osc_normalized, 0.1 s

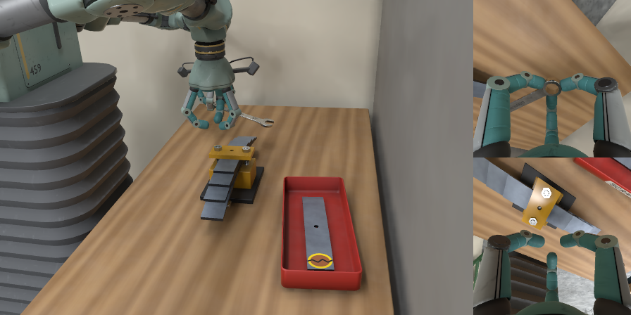R 445 43 1006, 0 1 -100, 0 -100 -1, 27, tips 0 -21 133, 19 11 133, -19 10 133. L 347 373 927, -7 3 -100, -91 40 8, 20, tips 0 20 131, 20 -8 132, -10 -7 130. Base. Camera 698 -824 1368, -21 87 -44, 98 21 -4

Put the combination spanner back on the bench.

[0.000, 0.000, 0.000, 0.000, 0.000, 0.000, 0.62, 0.000, 0.000, 0.000, 0.000, 0.000, 0.000, 0.000, 0.000, 0.000, -0.011, 0.008, -0.022, 0.004, -0.003, 0.078, 0.93, 0.000, 0.000, 0.000, 0.000, 0.000, 0.000, 0.000, 0.000, 0.000, 0.000, 0.000, 0.000]
